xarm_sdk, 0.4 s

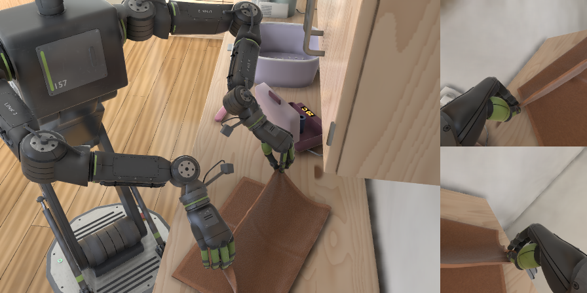R 648 65 114, 25 -2 -97, 96 -10 25, 0, tips 17 41 123, 21 56 126, 4 53 124, -13 49 121, -27 51 109. L 504 370 113, 20 10 -97, -91 -36 -22, 0, tips 15 -39 125, 17 -53 126, 3 -50 125, -13 -47 122, -28 -49 109. Camera 1118 -301 991, -59 45 -67, 60 80 0
right.set_servo_cartesian([648.3, 65.2, 113.8, 165.7, -0.5, 83.9])
right.set_gripper_position(0)
right.move_thumb(16.9, 40.9, 123.2)
right.move_index(21.4, 55.7, 125.8)
right.move_middle(4.0, 53.4, 124.5)
right.move_ring(-12.5, 48.7, 121.2)
right.move_little(-27.4, 50.9, 109.2)
left.set_servo_cartesian([503.9, 370.1, 113.2, -167.1, 0.8, -68.3])
left.set_gripper_position(0)
left.move_thumb(15.2, -38.6, 125.1)
left.move_index(16.8, -53.2, 126.2)
left.move_middle(3.1, -49.9, 125.3)
left.move_ring(-12.5, -47.4, 122.0)
left.move_little(-27.8, -49.1, 108.8)

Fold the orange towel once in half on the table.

right.set_servo_cartesian([628.8, 56.4, 95.5, 169.7, 0.5, 80.5])
right.move_thumb(17.9, 59.7, 115.2)
right.move_index(19.9, 41.7, 120.1)
right.move_middle(3.9, 49.5, 122.2)
right.move_ring(-12.5, 49.1, 121.2)
right.move_little(-27.3, 50.9, 109.2)
left.set_servo_cartesian([485.3, 362.7, 95.4, -169.5, 0.7, -68.4])
left.move_thumb(17.9, -64.6, 114.3)
left.move_index(19.6, -35.1, 119.1)
left.move_middle(4.3, -43.1, 121.7)
left.move_ring(-12.5, -48.3, 122.0)
left.move_little(-27.7, -49.0, 108.7)
